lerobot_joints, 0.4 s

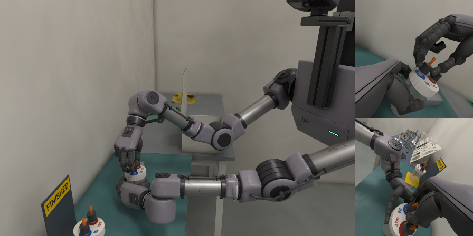R joints 54 -2 73 28 -102 -42, 667 -164 144, 0 0 -100, 57 82 0, 27, tips 15 26 124, 22 67 125, 5 67 125, -11 40 65, -27 38 59. L joints 50 -20 39 61 -54 0, 659 -180 73, -27 -92 -28, -96 28 -1, 56, tips 15 -13 124, 24 -83 125, 5 -85 125, -14 -83 121, -34 -77 109. Torso joints 406. Base. Camera 732 624 594, -25 -91 -33, -96 27 0
{"right_j1.pos": 53.8, "right_j2.pos": -2.5, "right_j3.pos": 73.5, "right_j4.pos": 28.0, "right_j5.pos": -101.9, "right_j6.pos": -41.6, "right_grip.pos": 28, "right_thumb_x.pos": 14.8, "right_thumb_y.pos": 26.0, "right_thumb_z.pos": 124.4, "right_index_x.pos": 22.3, "right_index_y.pos": 67.5, "right_index_z.pos": 125.5, "right_middle_x.pos": 5.0, "right_middle_y.pos": 67.5, "right_middle_z.pos": 125.3, "right_ring_x.pos": -11.3, "right_ring_y.pos": 39.7, "right_ring_z.pos": 65.4, "right_little_x.pos": -27.1, "right_little_y.pos": 37.9, "right_little_z.pos": 58.7, "left_j1.pos": 50.4, "left_j2.pos": -19.9, "left_j3.pos": 38.8, "left_j4.pos": 61.3, "left_j5.pos": -53.8, "left_j6.pos": 0.3, "left_grip.pos": 58, "left_thumb_x.pos": 15.4, "left_thumb_y.pos": -13.4, "left_thumb_z.pos": 124.1, "left_index_x.pos": 23.8, "left_index_y.pos": -83.4, "left_index_z.pos": 125.3, "left_middle_x.pos": 5.0, "left_middle_y.pos": -84.7, "left_middle_z.pos": 125.0, "left_ring_x.pos": -14.1, "left_ring_y.pos": -83.5, "left_ring_z.pos": 121.4, "left_little_x.pos": -34.4, "left_little_y.pos": -77.3, "left_little_z.pos": 109.1, "t1.pos": 406.5, "forward.pos": 0.0, "left.pos": 0.0, "turn_left.pos": 0.0}

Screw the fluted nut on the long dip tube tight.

{"right_j1.pos": 66.8, "right_j2.pos": -0.3, "right_j3.pos": 48.4, "right_j4.pos": 39.2, "right_j5.pos": -109.1, "right_j6.pos": -72.7, "right_grip.pos": 28, "right_thumb_x.pos": 14.9, "right_thumb_y.pos": 25.9, "right_thumb_z.pos": 124.5, "right_index_x.pos": 22.0, "right_index_y.pos": 68.1, "right_index_z.pos": 125.5, "right_middle_x.pos": 5.0, "right_middle_y.pos": 66.8, "right_middle_z.pos": 125.2, "right_ring_x.pos": -11.4, "right_ring_y.pos": 39.8, "right_ring_z.pos": 65.8, "right_little_x.pos": -27.4, "right_little_y.pos": 37.8, "right_little_z.pos": 59.1, "left_j1.pos": 50.1, "left_j2.pos": -19.9, "left_j3.pos": 38.8, "left_j4.pos": 61.0, "left_j5.pos": -54.0, "left_j6.pos": 0.7, "left_grip.pos": 43, "left_thumb_x.pos": 22.0, "left_thumb_y.pos": -72.3, "left_thumb_z.pos": 97.2, "left_index_x.pos": 22.8, "left_index_y.pos": -49.7, "left_index_z.pos": 117.3, "left_middle_x.pos": 4.0, "left_middle_y.pos": -63.8, "left_middle_z.pos": 120.2, "left_ring_x.pos": -17.1, "left_ring_y.pos": -74.8, "left_ring_z.pos": 120.7, "left_little_x.pos": -34.0, "left_little_y.pos": -77.2, "left_little_z.pos": 109.1, "t1.pos": 406.2, "forward.pos": 0.0, "left.pos": 0.0, "turn_left.pos": 0.0}
